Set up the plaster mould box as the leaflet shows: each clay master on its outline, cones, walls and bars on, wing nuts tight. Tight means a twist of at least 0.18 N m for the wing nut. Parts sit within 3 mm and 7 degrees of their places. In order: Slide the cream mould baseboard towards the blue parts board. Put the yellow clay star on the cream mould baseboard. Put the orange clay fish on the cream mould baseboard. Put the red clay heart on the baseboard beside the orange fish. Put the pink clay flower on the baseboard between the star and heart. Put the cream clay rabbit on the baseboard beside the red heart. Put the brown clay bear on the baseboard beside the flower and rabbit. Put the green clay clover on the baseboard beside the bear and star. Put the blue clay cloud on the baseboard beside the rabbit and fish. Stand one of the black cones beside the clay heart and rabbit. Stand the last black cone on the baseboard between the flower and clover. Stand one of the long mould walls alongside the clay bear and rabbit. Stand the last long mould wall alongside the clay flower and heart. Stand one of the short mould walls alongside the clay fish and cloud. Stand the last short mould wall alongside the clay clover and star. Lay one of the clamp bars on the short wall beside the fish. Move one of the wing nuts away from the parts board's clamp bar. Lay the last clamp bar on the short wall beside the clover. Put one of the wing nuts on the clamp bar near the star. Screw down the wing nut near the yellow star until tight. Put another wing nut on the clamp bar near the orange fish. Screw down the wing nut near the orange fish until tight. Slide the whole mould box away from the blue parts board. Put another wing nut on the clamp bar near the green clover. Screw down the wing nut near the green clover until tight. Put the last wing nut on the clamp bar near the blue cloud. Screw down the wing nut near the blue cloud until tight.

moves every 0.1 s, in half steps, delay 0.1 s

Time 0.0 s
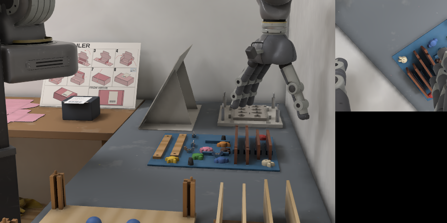C513 R563563540500600500433500575152t500408676i530590678m500590678r470590678e483437526

hold
Ri500503499r500503499
Ri500513494r500513494
Ri500520490r500520490
Ri500528483r500528483
Ri500522485r500522485
Ri500512491r500512491
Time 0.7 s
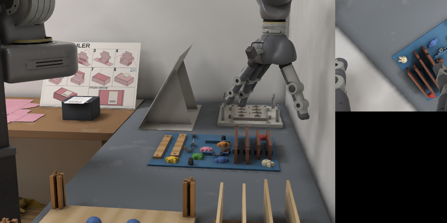C513 R563563540500600500433500575152t500407676i530618663m500590678r470618663e483437526

Ri500506494r500506494
hold
Rt500501500m500499500
R490500501500504500500t500509500m500491500
R474500501500508500500t500512500m500488500
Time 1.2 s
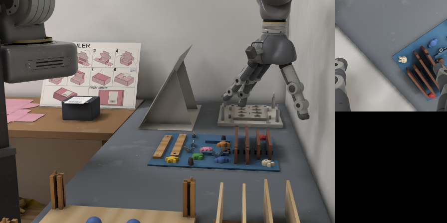C513 R563563540500600500434500575152t500408676i530619662m500589678r470619662e483437526

R444498499500516500500t500511500m500489500
R411498500500526500500t500509499m500490499
R394498501500532500500t500508499m500490499
R391498502500534500500t500507499m500489499
R411500500500528500500t500506500m500488500
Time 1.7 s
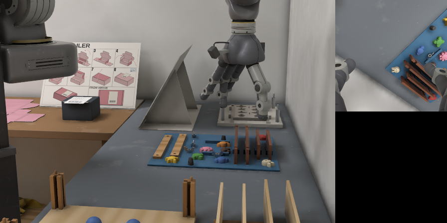C513 R539563540501600500455501589120t500425676i530619662m500569678r470619662e469424529

R440500499501518503500t500507500m500487500
R469500500501508503500t500508500m500487500
Rt500509500m500487500
R500500500t500509500m500487497
Rt500509500m500488492
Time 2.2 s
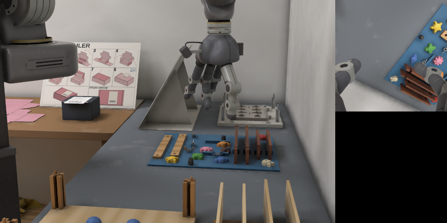C513 R530563540500600500463500593094t500434676i530619662m500551678r470619662e465420530

Rt500509500m500487486
Rt500510500m500488486
Rt500510500m500489490
Rt500510498m500491495
Rt500512492m500498499 B495500500
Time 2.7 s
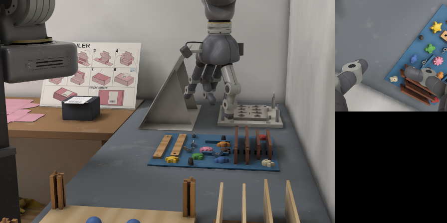C513 R530563540500600500463500593061t500447676i530619662m500531661r470619662e465420530

Rt500512487m500496500 B482500500
Rt500512484 B466500500
Rt500511488 B456500500
Rt500509494 B457500500
Rt500507498 B466500500
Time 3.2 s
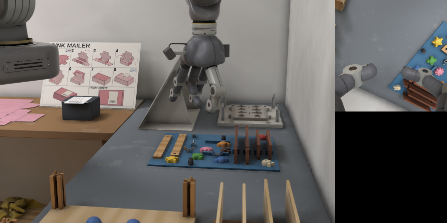C513 R518563529500600500463500593037t500466658i530619662m500527660r470619662e455420521

Rt500496504i500505496m500496498r500505496 B481500500
Rt500499503i500502498m500489495r500502498 B495500503
Rt500502500i500503497m500501500r500503497 B501500510
Ri500505496r500505496 B501500520
R499500502t500504498i500503497r500503497 B500500529
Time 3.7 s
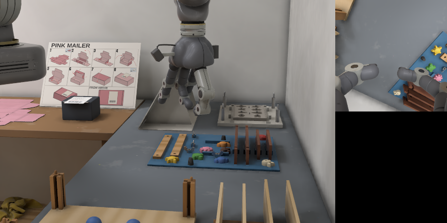C513 R514563529500600500460500592031t500469659i530619662m500524659r470619662e449420517

B500500538
R501500503i500505496r500505496 B500500547
Ri500508493r500508493 B500500555
B500500561
Ri500504496r500504496 B500500566
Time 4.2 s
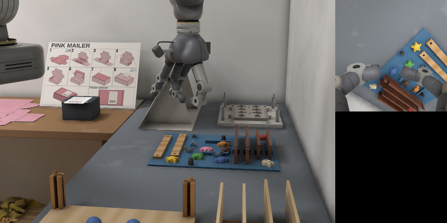C513 R511563554500600500443500582032t500471658i530624658m500526660r470624658e449420530

R499500501 B500500571
B500500575
B500500578
B500500578
B500500578
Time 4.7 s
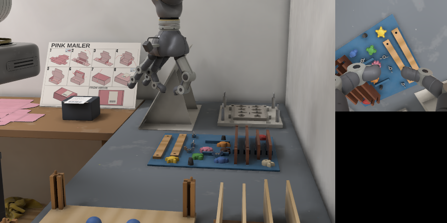C513 R497563590500600500422500563032t500471658i530625657m500526660r470625657e445420548

B500500577
B500500575
B500500571
B500500567
B500500561
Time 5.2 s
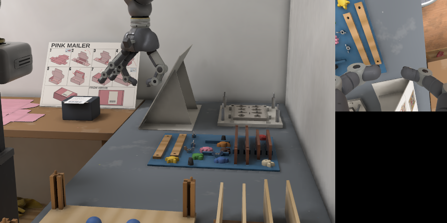C513 R475563619500600500408500538032t500471658i530625656m500526660r470625656e436420565

B500500553
R502500500 B500500545
B500500538
B500500529
B500500519
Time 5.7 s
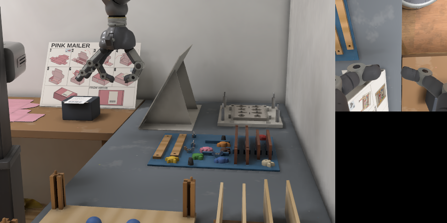C513 R458563633500600500403500522032t500471658i530625656m500526660r470625656e429420573

R502500498 B500500509
B501500500
B504500491
B508500481
B511500473
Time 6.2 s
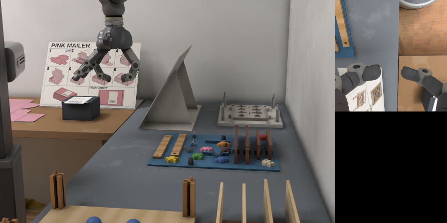C513 R459563633500600500403500523032t500471658i530625656m500526660r470625656e430420574

R502500500500502500500 B515499465
B519499457
B522499450
B524499444
B526498438
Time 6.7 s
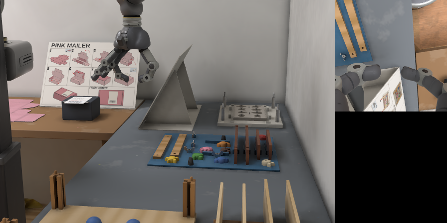C513 R474563630500600500408500538032t500471658i530625656m500526660r470625656e435420576

R501500498 B529498432
B531498429
B533498426
B534497423
B534497421
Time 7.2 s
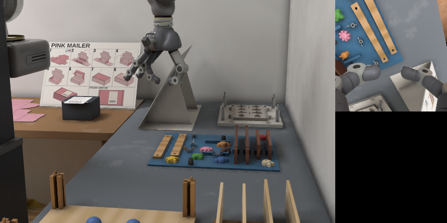C513 R502563616500600500424500565032t500471658i530625656m500526660r470625656e449420577

R502500499 B534497422
B534497423
B534497423
B533497426
B531498430
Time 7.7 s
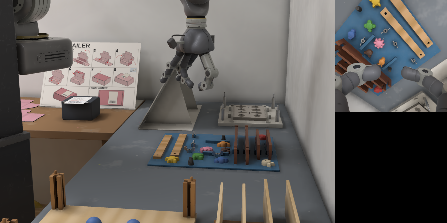C513 R524563595500600500447500585032t500471658i530625656m500526660r470625656e461420573

B529498434
B527498437
B524498443
B521498451
B519498457
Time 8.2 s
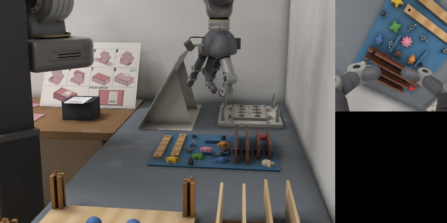C513 R536563575500600500468500595032t500471658i530625656m500526660r470625656e470420569

R499500502 B515499465
B512499474
B508499480
R499498502 B504499488
hold
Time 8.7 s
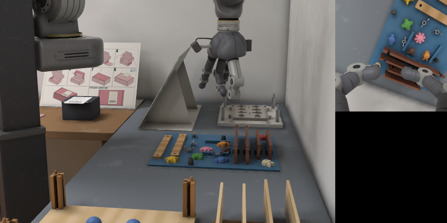C513 R539563567500600500477500597032t500471658i530625656m500526660r470625656e473420566

hold
hold
hold
hold
hold
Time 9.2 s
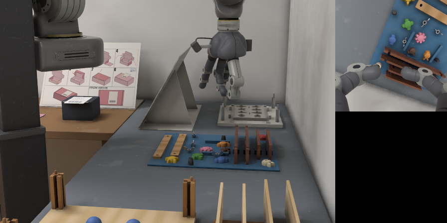C513 R539563567500600500477500597032t500471658i530625656m500526660r470625656e473420566

hold
R501502513500504500500
R502506531500512500500
R505512559500522500500
R507518586500530500500
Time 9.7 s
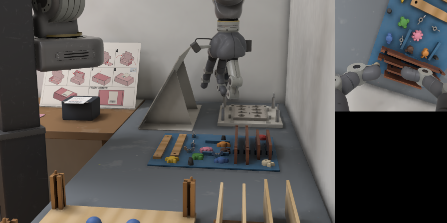C513 R540564572500600500484500599032t500471658i530625656m500526660r470625656e474420568

R509522606500536500500
R512524616500540500500
R512524620500542500500
R510522619500542500500
R510522619500542500500
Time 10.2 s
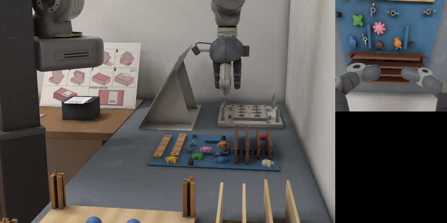C513 R543570602500600499521501598032t500471658i530625656m500526660r470625656e483423584

R510524619501542498500
R512524620501542498500
R510524619501542498500
R511524618500542500500
R511524618502542501500
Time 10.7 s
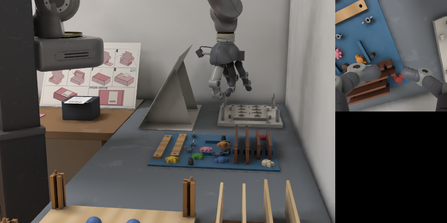C513 R546578639500600499562501579032t500471658i530625656m500526660r470625656e491431612

R512524620503540499500
R511522618501540498500
R510520609501538498500
R508518595501532498500
R506514563501522498500
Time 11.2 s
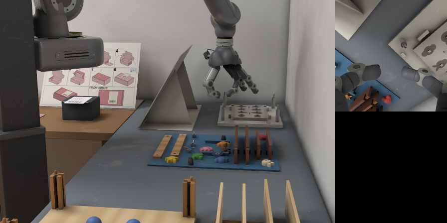C513 R549584670499600499586501551032t500471658i530625656m500526660r470625656e493443633

R503508538501514498500
R502502516
hold
hold
hold
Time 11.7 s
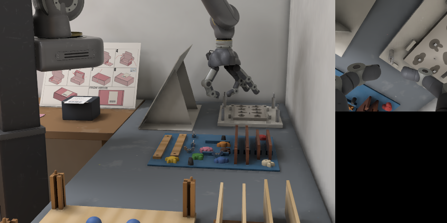C513 R549585675500600499589500545032t500471658i530625656m500526660r470625656e492445637

R501510498t500504500m500496500
R501524498502500501500t500502499i500499501m500497499r500499501
R501536498t500506498i500495505m500490496r500495505
R501544498t500500499i500500501m500499500r500500501
R501546498t500505498i500496503m500492497r500496503
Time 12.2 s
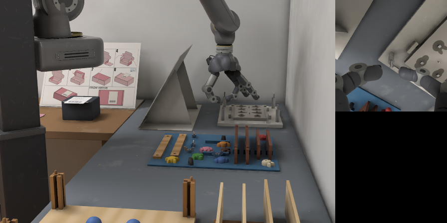C513 R550591675500600500589500545022t500475657i530623658m500520658r470623658e495448637

R501544498t500501501i500502498m500502502r500502498
R500532500t500502500i500501499m500496499r500501499
R500520500t500506498i500501499m500490497r500501499
R500510500501500498500t500500501i500505496m500502502r500505496
hold
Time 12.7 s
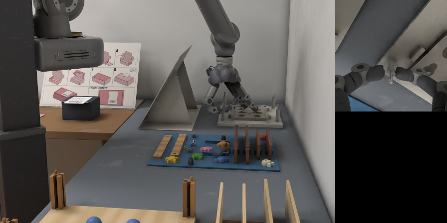C513 R550600675500600500589500545012t500479656i530619662m500515657r470619662e498455639

Ri500505496m500508504r500505496
Ri500504496m500504501r500504496
Rt500504500i500502498m500497500r500502498
Rt500503499i500501499m500495498r500501499
Rt500504500m500496500
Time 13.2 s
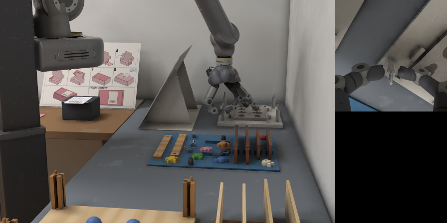C513 R550600675500600500589500545016t500479658i530624657m500519660r470624657e498455639

Rt500502499i500499501m500497498r500499501
Rt500505498i500494505m500493497r500494505
Rt500499500i500500499m500498500r500500499
Rt500502499i500497502m500496499r500497502
Rt500503498i500492506m500493497r500492506
Rt500503498i500492506m500494497r500492506
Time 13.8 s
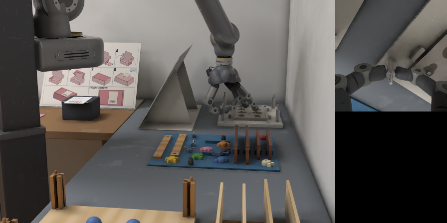C513 R550600675500600500589500545011t500481657i530622659m500515659r470622659e498455639

Rt500503499i500492506m500495498r500492506
Rt500502500i500492505m500497499r500492505
Rt500501500i500493505m500498500r500493505
Rm500499500
Ri500499501r500499501
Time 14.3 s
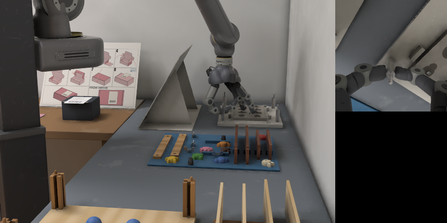C513 R550600675500600500589500545010t500481657i530610668m500515659r470610668e498455639

Rt500500501i500503498m500499500r500504498
Ri500506496m500499500r500506496
Ri500508495r500507495
R498500499i500507495r500507495
R496500494i500506496r500506496
R490500487i500504497r500505496
